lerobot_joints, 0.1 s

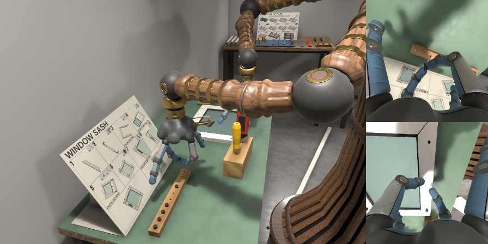R joints 34 78 -122 121 62 -70 -34, 460 -67 50, 0 0 -100, -64 77 0, 24, tips 0 -22 179, 146 0 158, 0 22 179, -143 -1 160. L joints 64 68 -98 95 68 -85 6, 665 400 94, 0 0 -100, -89 46 0, 7, tips 0 13 163, 128 0 170, 0 -14 163, -129 0 170. Torso joints 467. Base. Camera 442 1147 653, 23 -86 -46, -97 -23 -6
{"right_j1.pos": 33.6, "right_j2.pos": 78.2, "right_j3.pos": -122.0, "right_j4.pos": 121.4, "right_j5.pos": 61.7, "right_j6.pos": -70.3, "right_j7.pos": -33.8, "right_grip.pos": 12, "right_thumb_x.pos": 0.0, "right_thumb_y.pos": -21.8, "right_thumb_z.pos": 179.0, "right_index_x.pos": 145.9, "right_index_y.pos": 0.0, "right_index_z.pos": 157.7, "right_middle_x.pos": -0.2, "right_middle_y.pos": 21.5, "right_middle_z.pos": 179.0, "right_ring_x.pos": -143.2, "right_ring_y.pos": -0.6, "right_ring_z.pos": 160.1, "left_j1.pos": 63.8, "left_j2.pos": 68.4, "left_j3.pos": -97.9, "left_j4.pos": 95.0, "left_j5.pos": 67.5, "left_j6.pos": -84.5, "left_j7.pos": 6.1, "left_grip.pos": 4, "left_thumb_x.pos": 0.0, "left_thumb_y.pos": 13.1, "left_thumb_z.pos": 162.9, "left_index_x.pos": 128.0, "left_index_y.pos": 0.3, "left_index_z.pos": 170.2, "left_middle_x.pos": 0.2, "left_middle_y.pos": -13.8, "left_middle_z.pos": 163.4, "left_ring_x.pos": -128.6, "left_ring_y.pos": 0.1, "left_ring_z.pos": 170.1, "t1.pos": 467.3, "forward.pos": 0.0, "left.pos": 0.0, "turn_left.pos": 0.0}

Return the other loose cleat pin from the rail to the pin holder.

{"right_j1.pos": 33.7, "right_j2.pos": 78.2, "right_j3.pos": -122.0, "right_j4.pos": 121.4, "right_j5.pos": 61.7, "right_j6.pos": -70.3, "right_j7.pos": -33.8, "right_grip.pos": 12, "right_thumb_x.pos": 0.0, "right_thumb_y.pos": -22.1, "right_thumb_z.pos": 179.2, "right_index_x.pos": 145.3, "right_index_y.pos": 0.0, "right_index_z.pos": 157.4, "right_middle_x.pos": -0.2, "right_middle_y.pos": 21.9, "right_middle_z.pos": 179.2, "right_ring_x.pos": -148.0, "right_ring_y.pos": -0.4, "right_ring_z.pos": 155.3, "left_j1.pos": 65.4, "left_j2.pos": 68.2, "left_j3.pos": -98.4, "left_j4.pos": 90.6, "left_j5.pos": 67.8, "left_j6.pos": -82.3, "left_j7.pos": 1.1, "left_grip.pos": 0, "left_thumb_x.pos": 0.0, "left_thumb_y.pos": 10.7, "left_thumb_z.pos": 161.2, "left_index_x.pos": 129.8, "left_index_y.pos": 0.4, "left_index_z.pos": 169.1, "left_middle_x.pos": 0.6, "left_middle_y.pos": -9.4, "left_middle_z.pos": 160.3, "left_ring_x.pos": -129.4, "left_ring_y.pos": 0.1, "left_ring_z.pos": 169.6, "t1.pos": 466.7, "forward.pos": 0.0, "left.pos": 0.0, "turn_left.pos": 0.0}
